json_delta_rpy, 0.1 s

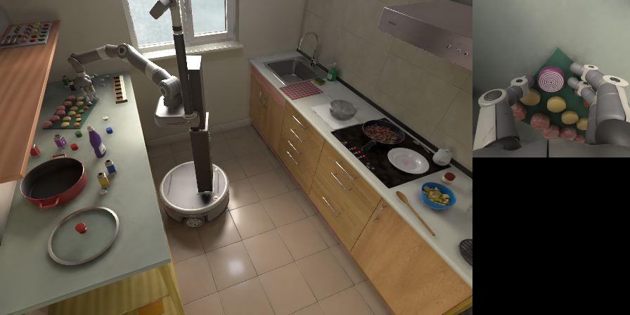R 744 -275 39, 3 2 -100, -59 80 0, 65, tips 0 -46 176, 30 43 178, 0 43 178, -30 121 160. Base. Camera -294 1589 1122, -3 -73 -68, -100 4 0

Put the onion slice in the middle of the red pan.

{"arm": {"position": {"x": 0.0, "y": 0.0, "z": -1.1}}}
